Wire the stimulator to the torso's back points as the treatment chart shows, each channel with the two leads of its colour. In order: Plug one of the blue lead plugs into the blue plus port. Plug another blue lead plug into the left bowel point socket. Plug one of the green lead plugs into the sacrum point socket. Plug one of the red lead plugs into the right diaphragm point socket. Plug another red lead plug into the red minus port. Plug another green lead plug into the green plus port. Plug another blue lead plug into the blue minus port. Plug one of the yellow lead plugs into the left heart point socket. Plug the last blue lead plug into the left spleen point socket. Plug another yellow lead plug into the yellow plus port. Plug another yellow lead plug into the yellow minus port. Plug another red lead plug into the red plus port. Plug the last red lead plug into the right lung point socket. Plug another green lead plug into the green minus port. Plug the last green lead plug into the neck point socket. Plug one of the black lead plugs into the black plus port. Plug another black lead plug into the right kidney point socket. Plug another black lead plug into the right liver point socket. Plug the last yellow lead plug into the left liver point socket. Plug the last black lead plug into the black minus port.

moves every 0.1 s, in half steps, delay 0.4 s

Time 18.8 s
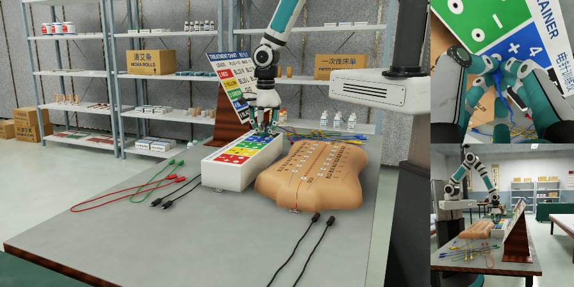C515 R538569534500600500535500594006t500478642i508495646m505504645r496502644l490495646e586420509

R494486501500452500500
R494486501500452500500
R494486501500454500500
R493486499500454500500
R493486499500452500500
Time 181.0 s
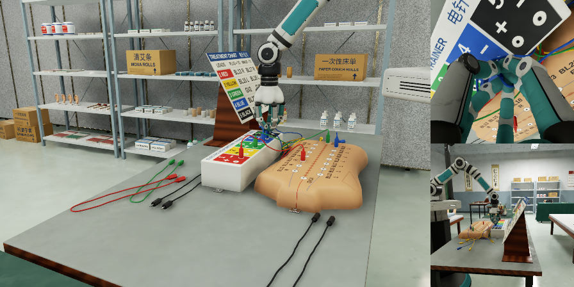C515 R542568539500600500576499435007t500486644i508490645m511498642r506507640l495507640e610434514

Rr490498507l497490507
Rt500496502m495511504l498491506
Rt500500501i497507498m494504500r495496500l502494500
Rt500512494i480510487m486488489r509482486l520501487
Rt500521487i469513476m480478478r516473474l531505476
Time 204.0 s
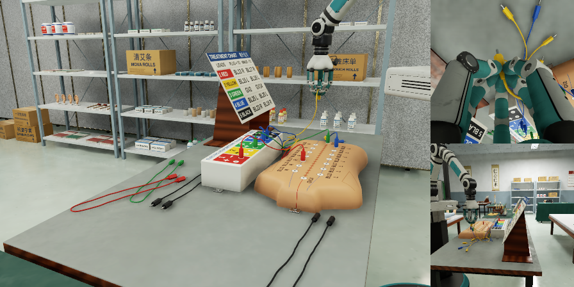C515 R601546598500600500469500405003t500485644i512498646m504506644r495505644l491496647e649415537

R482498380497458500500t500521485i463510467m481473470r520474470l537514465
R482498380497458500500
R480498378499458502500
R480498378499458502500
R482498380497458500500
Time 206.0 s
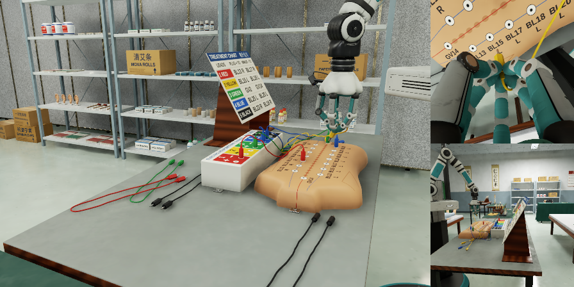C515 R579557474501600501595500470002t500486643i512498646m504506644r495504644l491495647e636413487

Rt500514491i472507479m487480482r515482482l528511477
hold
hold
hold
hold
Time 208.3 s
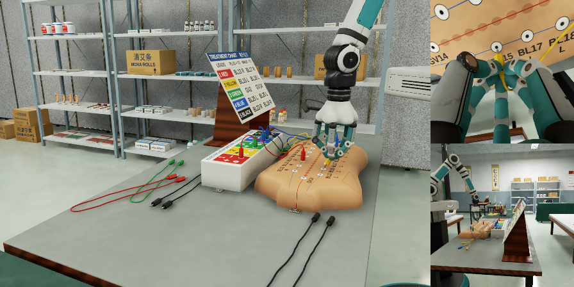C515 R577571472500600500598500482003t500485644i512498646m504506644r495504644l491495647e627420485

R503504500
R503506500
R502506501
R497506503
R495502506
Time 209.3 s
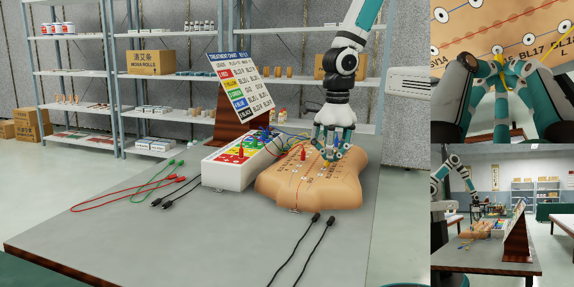C515 R576572473500600500598500482003t500486643i512498646m504506644r495504644l491496647e625421485

R487512507
R492518506l536515465
R499520504t500516488i465505469
R500518503
hold
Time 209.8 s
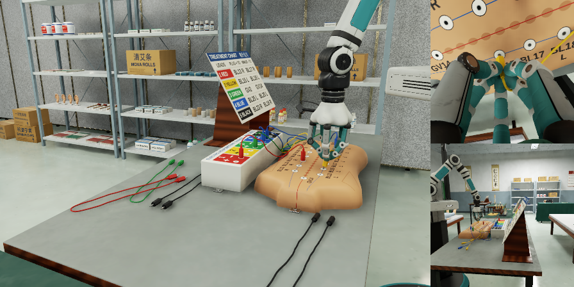C515 R574572474501600500598499482000t500490641i511502645m503506643r495503643l492494646e624422486

Rl535517466
hold
Ri465505470
Rt500515489i466505470m484473472r521477472l535517466
R503514503t500510494i474502480m489480482r516484482l526513477
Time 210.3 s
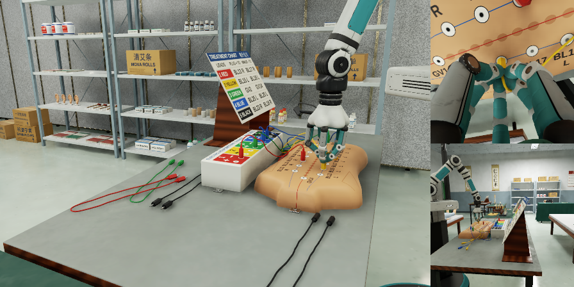C515 R573574474500600500598500482000t500490641i510503644m501507643r494502643l492493646e623423486

R503512503t500499501i493496494m501496496r504500496l506506492
R503510503t500490505i507491502m510508503r495513503l491501500
R503504503t500488506i510494503m512510504r494514504l489500501
R503478503t500486507i508494502m512511504
R505448504500502500500t500485507i505494501m509509503r497507502l494500501
R508414512500514500500t500496502i502496500m504504501
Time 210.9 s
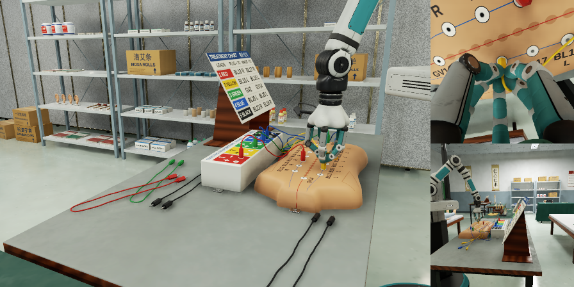C515 R573574474500600500598500482001t500490641i512502644m502508643r492503642l491492646e623423486

R514400527500530500500t500501500i500498501m499500500l499501500
R526416560498544499500t500504499m497498500
R541446592498552499500
R548474612501556498500
R551492618501558498500m499499500
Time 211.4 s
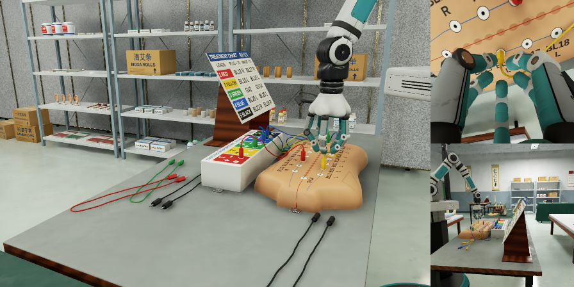C515 R574557477499600500596501471030t500476648i520493646m515519647r487517647l480493647e635413489

R552498620501558498500
R552500620501558498500
R552500620501558498500
R554500621503558500500
R554500621503558500500
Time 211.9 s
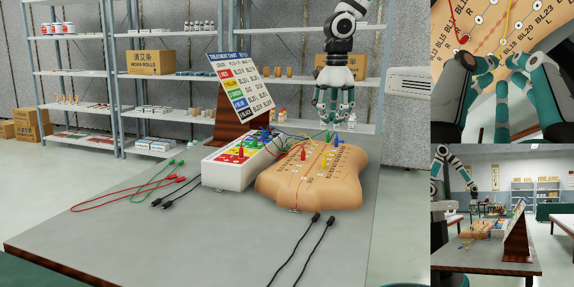C515 R585550503500600499572500430026t500479647i520493647m512517647r487517647l480493647e648406501

R552502620503558500500
R552500620501558498500
R552500620501556498500
R554504621503556500500
R553512618503558500500
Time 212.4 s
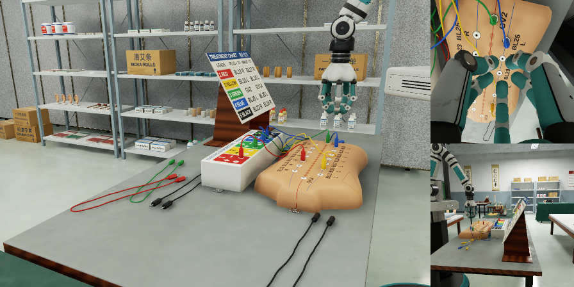C515 R599550536500600499524499403026t500479647i520493647m512517647r487517647l480493647e654405512

R550536610501558498500
R543562599501558498500
R534590582503558497500
R528604564504558498500
R525598549503556500500
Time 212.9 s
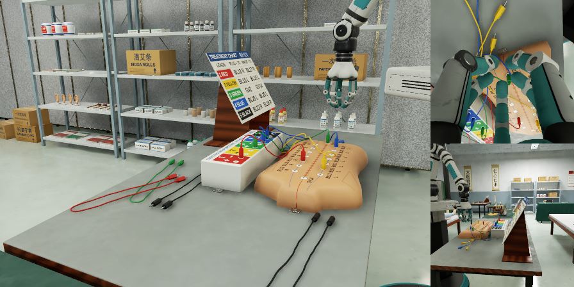C515 R613552568499600499470499404026t500479647i520493647m512517647r487517647l480493647e655409527

R521584538503552500500
R516564528503540500500
R510544519502526501500
R505522509502514501500
hold
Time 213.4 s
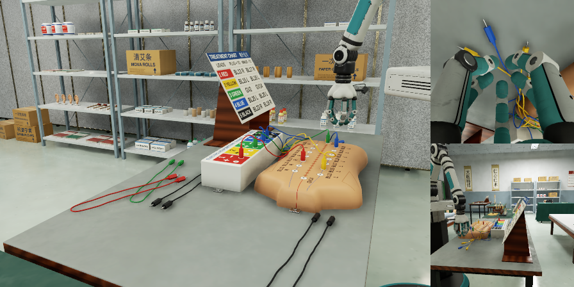C515 R621578588500600499422500437026t500479647i520493647m512517647r487517647l480493647e647425550

R503500500
hold
hold
hold
hold
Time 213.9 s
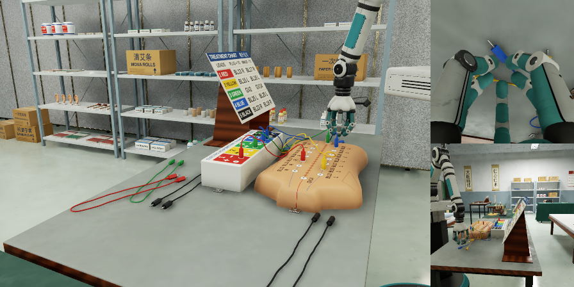C515 R622585590500600500415500447026t500479647i520493647m512517647r487517647l480493647e646429554

R503498497
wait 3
Rt500488499
hold
Rt500487499
Rt500488500
hold
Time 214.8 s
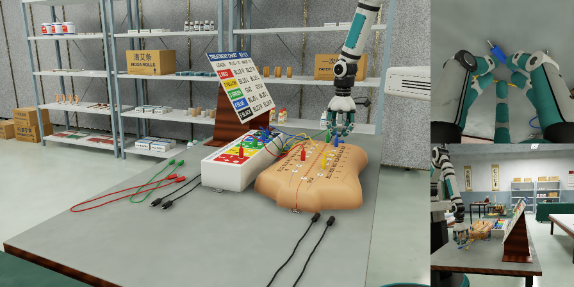C515 R622585590500600500415500447027t500477647i520493647m512517647r487517647l480493647e646429554

hold
hold
hold
hold
R503514497501500498500
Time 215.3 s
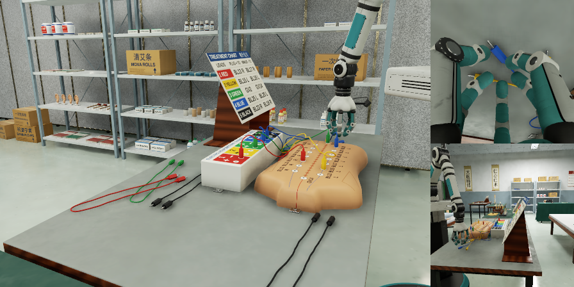C515 R622585590500600500415500447039t500460646i520493647m512517647r487517647l480493647e646429554

R502530494503498497500
R502534494
R501526498
R501516498
R501510498
hold
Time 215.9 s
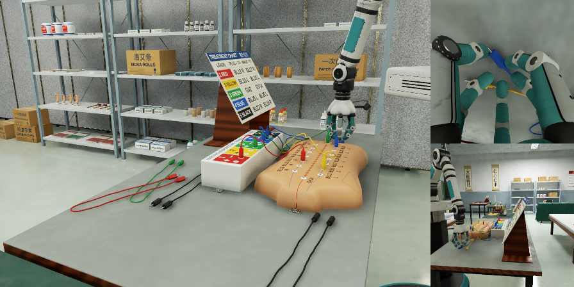C515 R622590590502600501416502446039t500459646i520493647m512517647r487517647l480493647e643433556

Rt500501500
Rt500502500
Rt500503500
hold
Rt500501500
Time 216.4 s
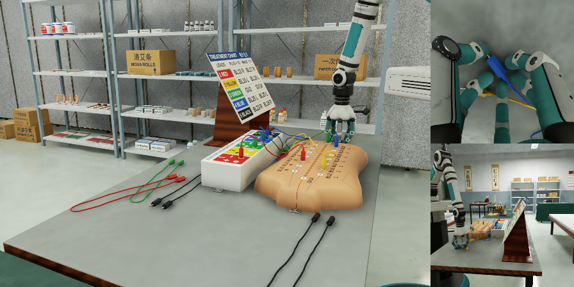C515 R622593590501600501416502446039t500459646i520493647m512517647r487517647l480493647e642435558

Rt500499500
Rt500497500m499498500r502498500
Rt500496500m496494500r504495500
Rt500498500r504495500
hold
Rt500501500m499498499
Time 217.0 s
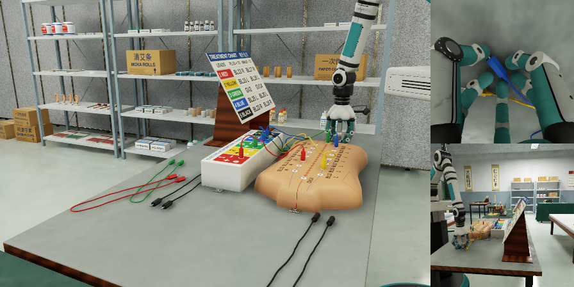C515 R622593590501600501416502446038t500461646i520493647m512517647r487517647l480493647e642435558

hold
Rm499499499r501499500
Rm498499498
hold
Rm497499498r501499499
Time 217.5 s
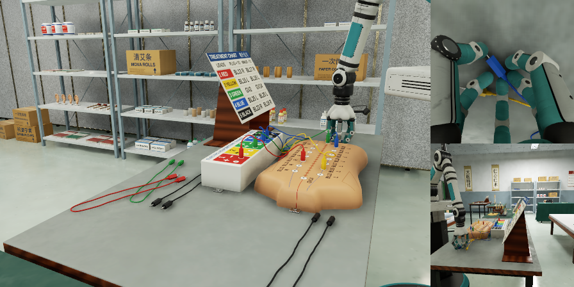C515 R622593590501600501416502446032t500459646i520493647m509512647r491512647l480493647e642435558

Rm498500500r502499499
Rm499501501
Rm500502503r502499499
Rr502499499
R503492500m501501501r502499499
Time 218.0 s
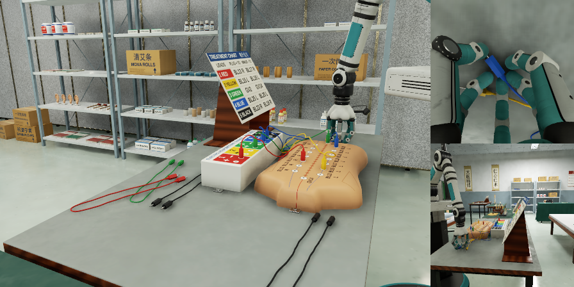C515 R622593590501600501416502446030t500459646i520493647m508511645r491511647l480493647e642435558

R503478500m500499499r500500499
R503474497r499500501
R503484497m500499499r499501501
hold
hold
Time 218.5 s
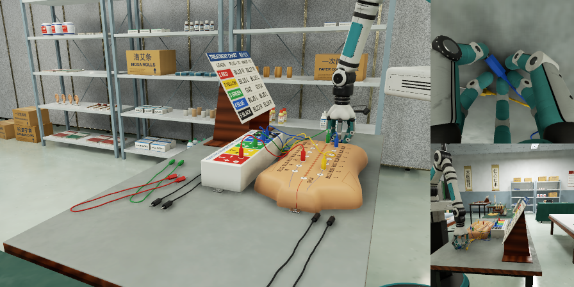C515 R622592590501600501416502446030t500459646i520493647m508513648r493511646l480493647e643434557

hold
R501496498t500503500i496501500m498497500r502497500l503501500
Rt500505500i494502500m497495500r503496500l505502500
R501496498r503495500l505502500
R501496498t500505500i494502499m496494499r504495499l505502499
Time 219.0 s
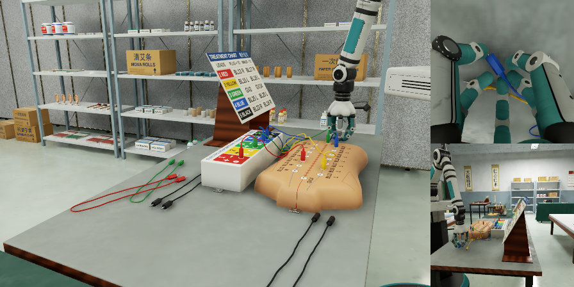C515 R622589590501600501416502446030t500459646i520493647m508512647r492511647l480493647e643432556

R501494498t500505500i494502499m494494501r505494501l506502499
R501492498t500505500i494502499m494494500r506494500
R503488500t500505500i494503499m493493498r503499498l505502500
R503484500t500505500i494503499r503499496l505502500
R503478500t500505500i493504501m496496498l506503499
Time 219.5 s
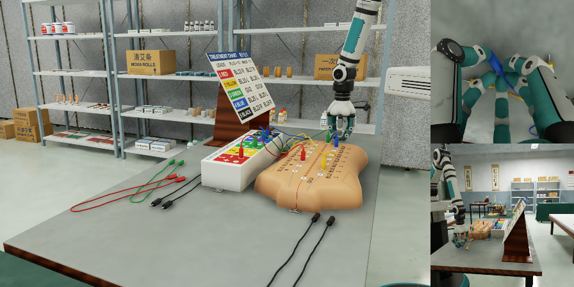C515 R622588589501600501416502446021t500465646i514495647m507507648r493507648l485495647e643432555

R504476501t500505500i493504501l508504500
R520478516499500502500t500505500i491504499l509504500
R538482533497500503500t500505500l510504499
R550484543t500505500i496502498l508503498
R553482546t500505500l505502497
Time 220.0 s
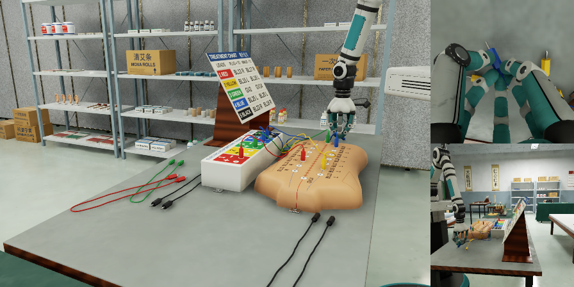C515 R622584590501600501416502446016t500473646i509496650m505508652r492508649l489496649e645429553

R553480546t500505500
R552480547t500505500
R553482546t500505500
R551482544t500505500
R544484538t500505500
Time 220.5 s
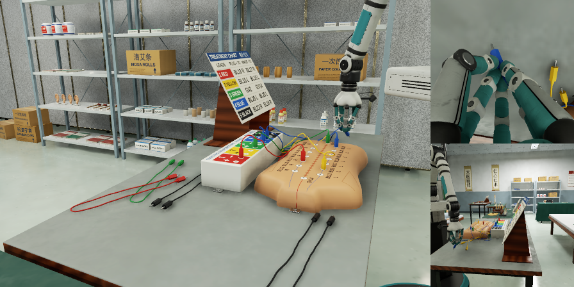C515 R633580600500600500416500446012t500480647i509497651m506509652r492509649l491497651e655427557

R533488529t500505500
R519494515t500506499
Rt500507499
Rt500507496i487504494m491487493r509490493l514504494
Rt500518488i469510481m480471479r518476480l531510481
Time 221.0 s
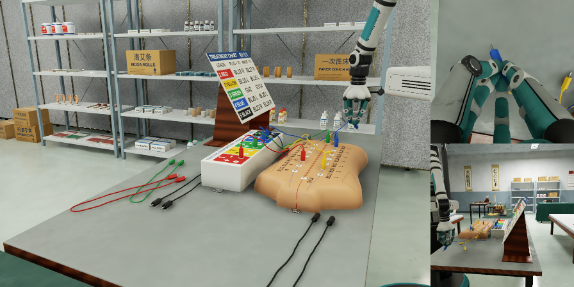C515 R645576612500600500416500446008t500487647i509497651m506509652r492509649l490497651e662427559

Rt500527479i455514464m472459462r527465466l545514465
Rt500529477i452515457m470457456r529463461l549516458
Rt500528479i453515458l548516458
Rt500527479
hold
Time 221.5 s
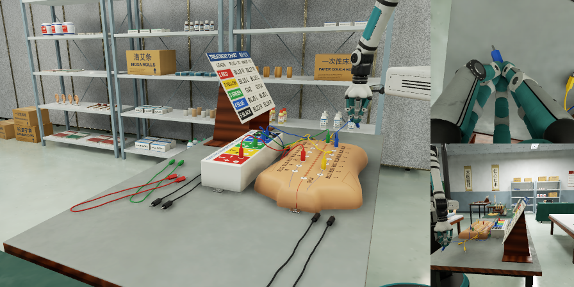C515 R647575613500600500416500446003t500491646i507498651m504508651r492508649l492497651e663427560

hold
hold
R496474486
R489448473
R482426459500494500500
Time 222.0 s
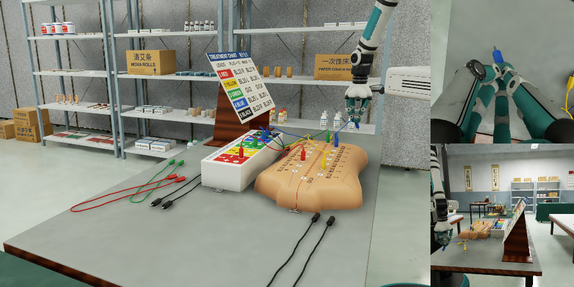C515 R647575613500600500416500446001t500492646i506498650m505507651r494507649l493497651e663427560

R476414450500486500500
R471410438500478500500
R465418425499474502500
R457438413497472500500
R450460403497472500500
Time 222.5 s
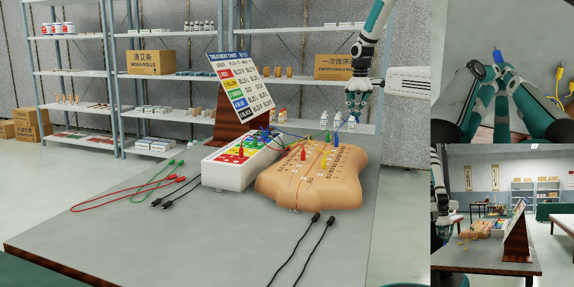C515 R642561605500600501418501442001t500492646i506498650m505507651r494506649l493497651e663416547

R446482395499472502500
R446494392500474500500
R447498390498474499500t500526480i454515460m471459459r526465463l546516460
R447500390497472500500t500523483i458514466m473463465r524469468l542515466
R446500392497472503500t500520487i464512473m476467472r521473475l537513473
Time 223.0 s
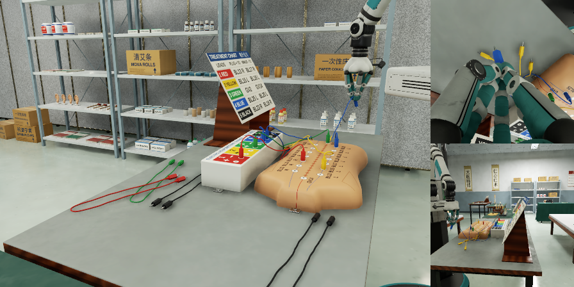C515 R631546584500600501434500425001t500492646i506498650m505507651r494506649l493497651e665406525

R446500392499472502500t500516490i469510480m480472479r518477481l531511480
R445500391499472502500t500514491i472509482m482475481r516479483l528510482
R445500391499472502500t500515490i471510481m481474480r517478482l529511481
R446500392497474500500t500513493i476508486m484478485r515482486l524509486
R446500392496474502500t500508496i483506491m489485491r511489492l518506491
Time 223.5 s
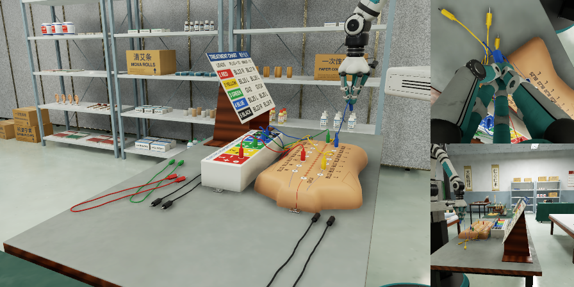C515 R616546554500600501455501411002t500491646i507497651m505507651r494506649l493496651e663403512

R445500391496472502500t500506497i487504493m491488493r509492494l514505493
R446502392497472500500
R447518397499472502500
R452538407499472502500i486504493
R466560437497474500500
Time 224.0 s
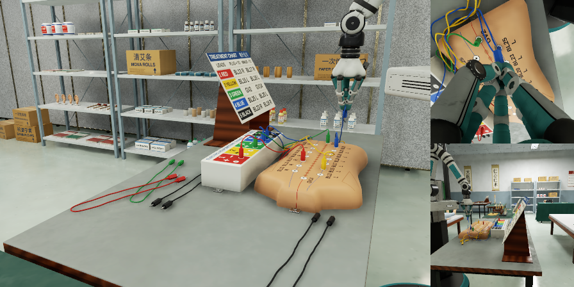C515 R601546524500600501479501402001t500490647i507498651m505506651r494505649l492497651e659403504

R484572469497476500500
R496564489496480502500
R500544497497488503500
R502522501499494502500
hold
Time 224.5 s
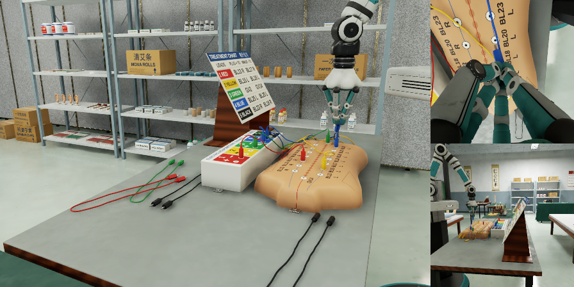C515 R589559501501600501507501400002t500490647i507498651m506507651r494506649l492498651e642409499

hold
hold
R503500500
hold
hold
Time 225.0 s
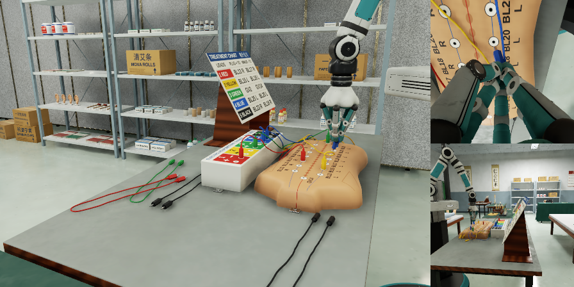C515 R588565501500600500513500401002t500490647i507498650m506507651r494506649l492498651e636412500

hold
hold
hold
hold
hold
hold
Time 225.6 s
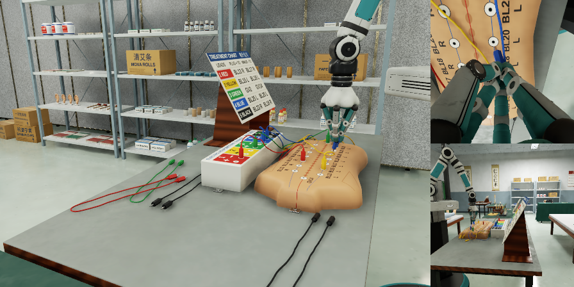C515 R589565501500600500513500401002t500490647i507498650m506507651r494506649l492498651e636412500

hold
hold
hold
hold
hold
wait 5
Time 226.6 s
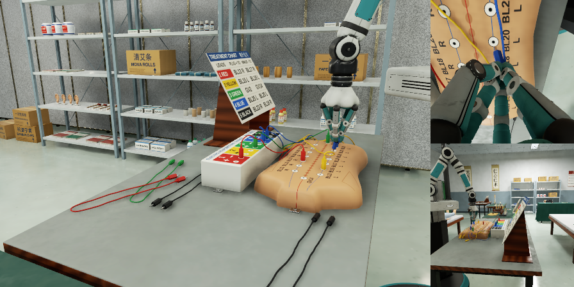C515 R589565501500600500513500401002t500490647i507498650m506507651r494506649l492498651e636412500

hold
hold
hold
hold
hold
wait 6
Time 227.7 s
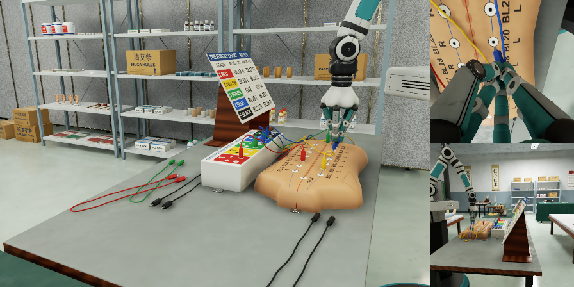C515 R589565501500600500513500401003t500490647i507498650m506507651r494506649l492498651e636412500

hold
hold
hold
hold
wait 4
R502506504
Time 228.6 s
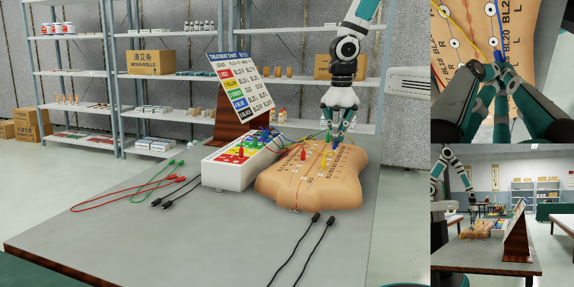C515 R589565501500600500513500401003t500489647i507498650m506507651r494506649l492498651e636412500

R501514508
R501512506
R502508501
R501506498
R500506497
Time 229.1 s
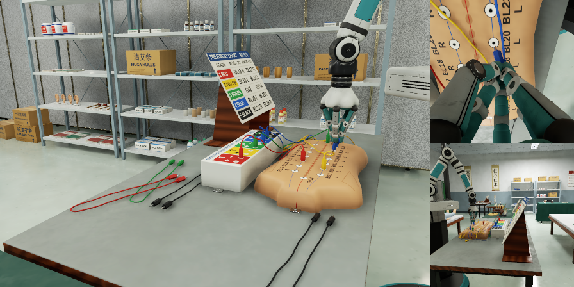C515 R588567502500600500513500401003t500489647i507498650m506507651r494506649l492498651e635413500

R500506500
R502506507
R503502513
R503500515
R502502520t500508495i485504492m489486491r510489492l515505492
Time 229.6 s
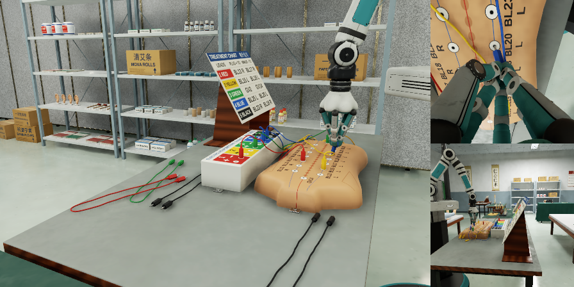C515 R588569501500600500513500401003t500489647i507498650m506507651r494506649l492498651e633414500

R501504521t500509495i483504491m488484490l517505491
R502504523t500509495i482505491m487483490r511487491l518505491
R502504520t500510495i481505490m486482489r512486490l519505490
R503512513t500511494i479506489m485481487r513485489l521506489
R503518505t500512493i478506488m484480487r514484488l522507488
